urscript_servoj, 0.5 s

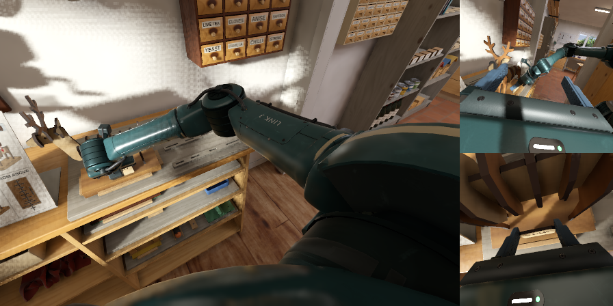R joints 82 10 -105 69 -132 62 85, 642 -48 77, 61 -9 -78, -15 -99 0, 69. L joints 37 31 -6 72 -56 86 -72, 539 213 279, 12 -99 10, -99 -12 1, 110. Torso joints 428. Base. Head -40 44. Camera 92 -53 540, 56 -46 -69, -64 -77 0
servoj([1.4321, 0.1764, -1.8388, 1.1990, -2.3047, 1.0893, 1.4895]) # right
rq_move(96) # right
servoj([0.6407, 0.5344, -0.0992, 1.2555, -0.9719, 1.5046, -1.2516]) # left
rq_move(0) # left
set_torso([0.428])
set_base([0.000, 0.000, 0.0000])
set_head([-0.6936, 0.7611])

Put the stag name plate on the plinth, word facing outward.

servoj([1.4186, 0.1867, -1.8768, 1.2715, -2.4570, 1.1052, 1.6283]) # right
rq_move(119) # right
set_base([0.000, 0.000, -0.0002])
